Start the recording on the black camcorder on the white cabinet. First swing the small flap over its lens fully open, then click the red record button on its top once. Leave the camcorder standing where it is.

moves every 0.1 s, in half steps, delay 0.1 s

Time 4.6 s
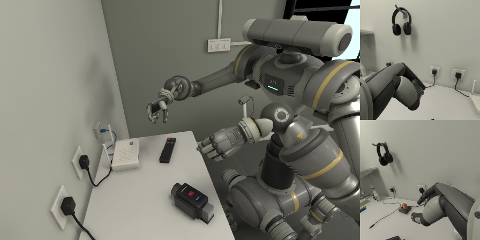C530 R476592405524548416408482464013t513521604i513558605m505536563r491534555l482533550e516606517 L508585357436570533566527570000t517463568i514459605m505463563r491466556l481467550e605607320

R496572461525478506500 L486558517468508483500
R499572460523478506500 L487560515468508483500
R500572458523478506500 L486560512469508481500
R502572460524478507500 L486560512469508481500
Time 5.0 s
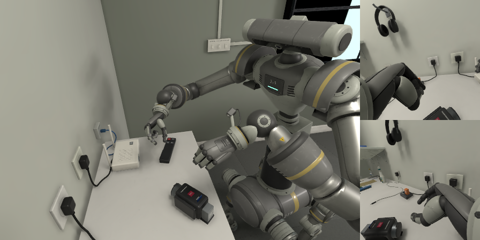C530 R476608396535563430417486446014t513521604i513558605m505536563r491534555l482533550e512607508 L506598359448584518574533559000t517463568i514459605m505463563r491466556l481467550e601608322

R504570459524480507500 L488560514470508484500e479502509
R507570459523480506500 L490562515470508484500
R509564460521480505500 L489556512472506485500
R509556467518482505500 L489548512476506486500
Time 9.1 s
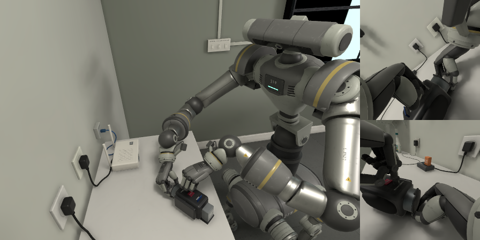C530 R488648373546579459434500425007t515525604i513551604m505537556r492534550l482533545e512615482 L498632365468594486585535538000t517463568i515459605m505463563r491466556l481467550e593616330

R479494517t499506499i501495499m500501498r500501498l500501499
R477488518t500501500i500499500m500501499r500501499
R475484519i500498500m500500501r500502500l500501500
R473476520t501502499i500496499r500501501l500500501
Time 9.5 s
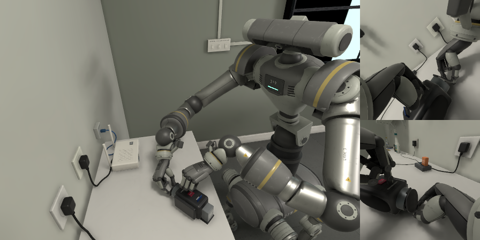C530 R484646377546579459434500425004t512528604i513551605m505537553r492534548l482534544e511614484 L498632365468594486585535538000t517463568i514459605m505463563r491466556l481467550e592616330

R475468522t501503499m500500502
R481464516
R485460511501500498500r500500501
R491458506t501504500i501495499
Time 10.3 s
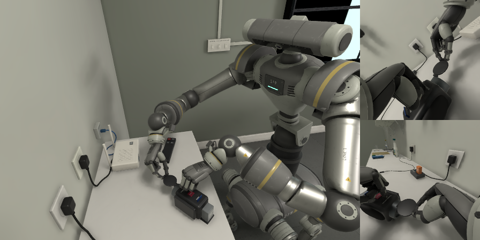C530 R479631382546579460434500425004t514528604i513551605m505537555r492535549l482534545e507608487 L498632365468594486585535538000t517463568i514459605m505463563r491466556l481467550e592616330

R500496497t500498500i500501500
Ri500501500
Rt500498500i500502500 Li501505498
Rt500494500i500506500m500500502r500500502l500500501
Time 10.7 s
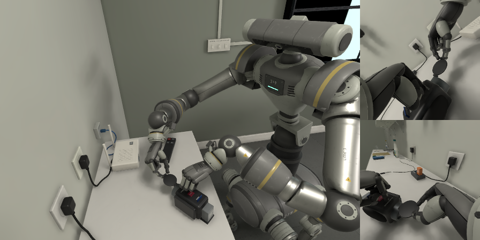C530 R479630381546579460434500425007t513526604i513553605m505537556r492535549l482534545e507607487 L498632365468594486585535538000t517463568i514460605m505463563r491466556l481467550e592616330

Rt500490501i500510501m500501503
Rt500490501i500509501m500501503l500500501
Rm500499504r500500502l501498503 Li501506498
Ri500503500
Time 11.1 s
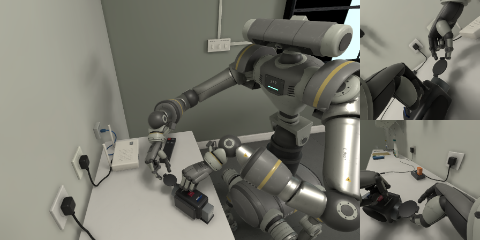C530 R479630381546579460434500425022t513516605i513563605m505538559r492535551l481534546e507607487 L498632365468594486585535538000t517463568i514460605m505463563r491466556l481467550e592616330

R496504499m500499503
Rr500500502l500500502
R498502499 Li501505498
hold
Rr500499501 Li500504498
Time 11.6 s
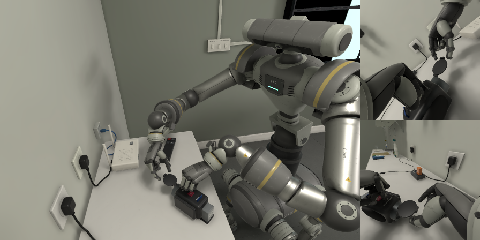C530 R479630381546579460434500425024t513514605i513565605m505537562r492535554l482532549e507607487 L498632365468594486585535538000t517463568i515460604m505463563r491466556l481467550e592616330

R497504500 Li501505498
R495514504
R493524510498502499500r500499501e503504510
R503530520495502494500
R515526528492500490500
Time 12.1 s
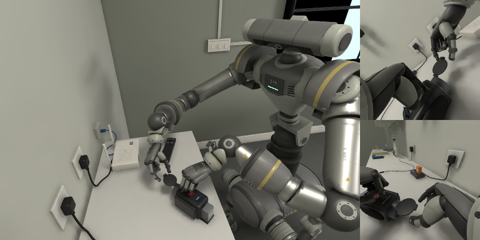C530 R478633382546579459434500425024t513514605i513565605m505537562r492534555l482532550e507608488 L498632365468594486585535538000t517463568i515461604m505463563r491466556l481467550e592616330

R520514524493500493500
R520496514498500499500
R521476498502500504500
R519462487505500506500
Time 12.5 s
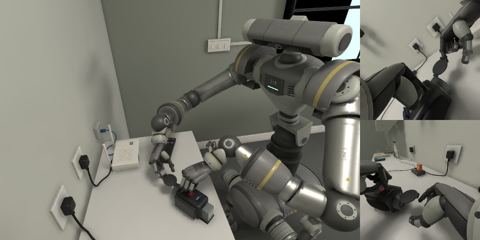C530 R482635387550575456434500425024t513514605i513565605m505537562r492533555l482532550e510611494 L498632365468594486585535538000t517463568i515461604m505463563r491466556l481467550e592616330

R517462483507500507500
R515468482507500507500
R513478485507498505500
R511484488505498503500
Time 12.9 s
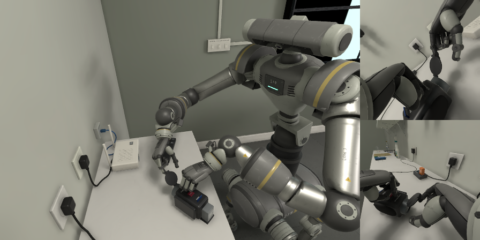C530 R486628384545579459433500425024t513514605i513565605m505537562r492533555l482532550e508607492 L498632365468594486585535538000t517463568i515461604m505463563r491466556l481467550e592616330

R507492493
hold
R500500497 Li500504499
hold
Li500503499
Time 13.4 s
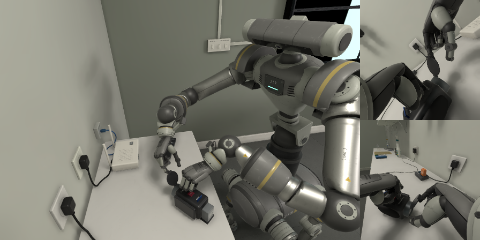C530 R488625382544581461434500425024t513514605i513565605m505537562r492533555l482532550e507606491 L498632365468594486585535538000t517463568i515461604m505463563r491466556l481467550e592616330

Li500503499
L500514500
R496500502 L500502500
R491498506 L501488498i500503499
R485490511 L509480491
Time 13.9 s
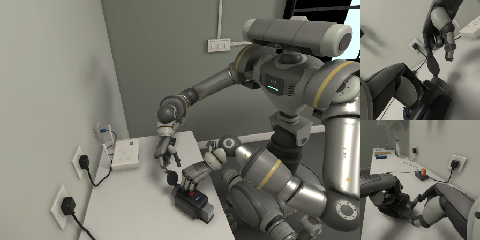C530 R487625382545581461434500425024t513514605i513565605m505537562r492533555l482532550e507606491 L498632365469594486586534538000t517463568i514460604m505463563r491466556l481467550e592616330

R484482516 L519482484i500499500
R491472513 L523494482
R499462512 L520506482
R506450519 L511512488i499496501
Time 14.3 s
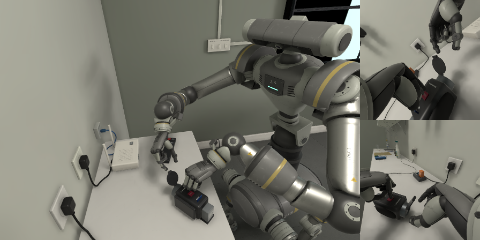C530 R485621385544581461434500425024t513514605i513565605m505537562r492533555l482532550e506604492 L501629363469594486586534538000t517463568i515463604m505463563r491466556l481467550e595614328

R512444528 L505516496
R514456529e495476528 L502522501
R510474524 L502524501i500499501
R504490512500500500500 L500518500
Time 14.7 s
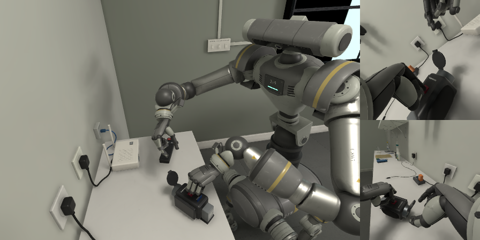C530 R487610390544581461434500425024t513514605i513565605m505537562r492533555l482532550e504599497 L503632361469594486586534538000t517464568i515462604m505463563r491466556l481467550e598614327

Li500498501
hold
hold
L498502499
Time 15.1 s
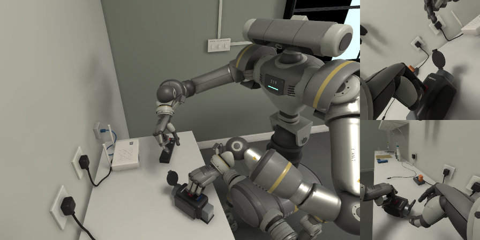C530 R488609392544581461434500425024t513514605i513565605m505537562r492533555l482532550e504598499 L503632361468594486586535538000t517463568i515461604m505463563r491466556l481467550e598615327

R498500499 L497486498e489488495
L497468498i499498500e486482492
L504452501i499499500e486480492
L515438506e487478491
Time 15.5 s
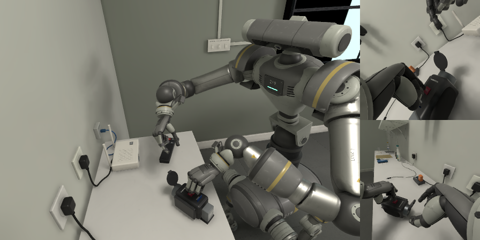C530 R487609391544581461434500425024t513514605i513565605m505537562r492533555l482532550e504598499 L502629361469594486586533538000t517463568i515460605m505463563r491466556l481467550e597613326

L526428508e488474489
L535430510i500499501
L541442512
L536460511
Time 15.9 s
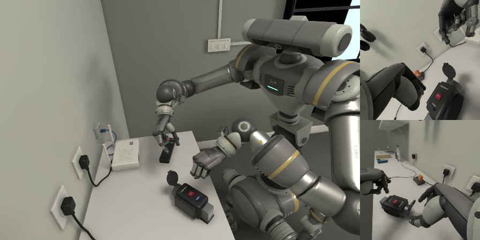C530 R487608392544581461434500425024t513514605i513565605m505537562r492533555l482532550e504598499 L508614363469594486586534538000t517463568i515461604m505463563r491466556l481467550e594608324

L526474508
L514488505
hold
hold
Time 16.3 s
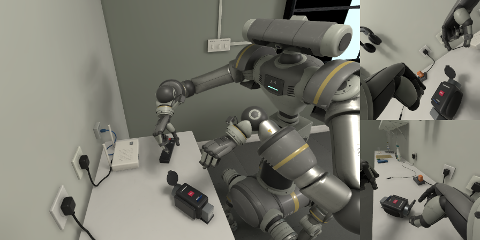C530 R487609392544581461434500425024t513514605i513565605m505537562r492533555l482532550e504598499 L514607365469594486586534538000t517463568i515460604m505463563r491466556l481467550e594606323

L498502499
hold
hold
hold
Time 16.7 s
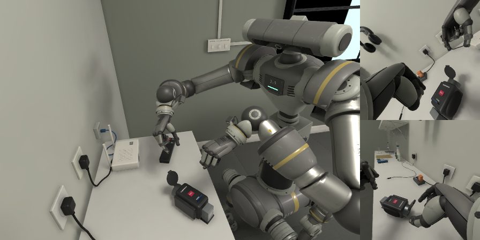C530 R487609392544581461434500425024t513514605i513565605m505537562r492533555l482532550e504598499 L514607364469594486586534538000t517463568i515460604m505463563r491466556l481467550e594606323

hold
hold
hold
hold
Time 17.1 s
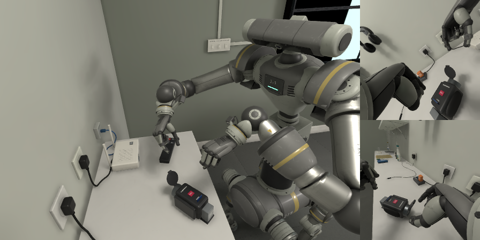C530 R487609392544581461434500425024t513514605i513565605m505537562r492533555l482532550e504598499 L514607364469594486586534538000t517463568i515460604m505463563r491466556l481467550e594606323

done
